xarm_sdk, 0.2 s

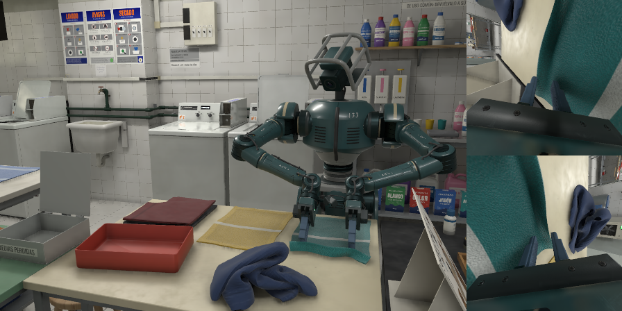R 579 -62 853, 76 -2 -65, 65 0 76, 28. L 573 88 855, 77 1 -64, -64 0 -77, 28. Base. Camera 1801 116 1397, -93 -31 -22, -31 95 -2
right.set_servo_cartesian([578.9, -61.6, 852.8, 130.2, 0.9, 89.4])
right.set_gripper_position(215)
left.set_servo_cartesian([573.2, 88.5, 854.7, -129.8, 0.4, -89.4])
left.set_gripper_position(218)
base.move(0.0, 0.0, 0.0)

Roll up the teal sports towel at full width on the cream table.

right.set_servo_cartesian([567.6, -61.5, 853.7, 131.0, 1.0, 89.5])
left.set_servo_cartesian([562.0, 88.2, 856.2, -130.7, 0.5, -89.4])
base.move(-0.2, 0.0, 0.0)
